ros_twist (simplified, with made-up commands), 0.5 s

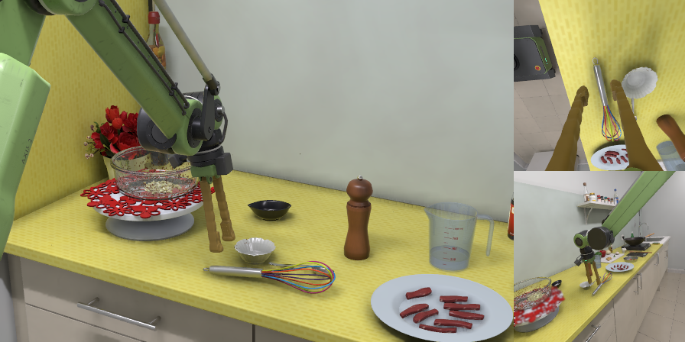R 802 74 960, 3 -18 -98, 99 13 0, 42. Camera -454 -716 1631, 82 46 -34, 49 -87 0

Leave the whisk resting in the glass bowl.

twist: {linear: {x: 0.002, y: -0.006, z: -0.043}, angular: {x: 0.00, y: 0.00, z: 0.00}}
gripper: {position: 0.042}
